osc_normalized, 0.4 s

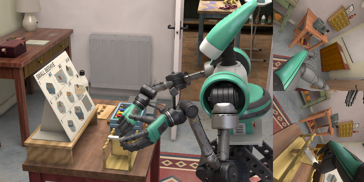R 486 192 131, 58 5 -81, -9 100 0, 12, tips 15 27 124, 15 66 125, 6 43 74, -10 40 66, -22 39 59. L 356 538 334, 98 -5 -17, 2 -92 39, 96, tips 15 12 123, 21 -106 124, 4 -106 125, -13 -107 122, -28 -104 102. Base. Camera -2 1733 952, 25 -90 -36, -96 -26 0

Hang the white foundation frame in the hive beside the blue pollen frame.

[-0.001, -0.011, -0.078, 0.000, 0.000, 0.000, 0.74, 0.000, 0.000, 0.000, 0.000, 0.000, 0.000, 0.000, 0.000, 0.000, 0.000, 0.000, 0.000, 0.000, 0.000, 0.000, 0.000, 0.000, 0.000, 0.000, 0.000, 0.000, -1.00, 0.000, 0.000, 0.000, 0.000, 0.000, 0.000, 0.000, 0.000, 0.000, 0.000, 0.000, 0.000, 0.000, 0.000, 0.000, 0.000, 0.000, 0.000]
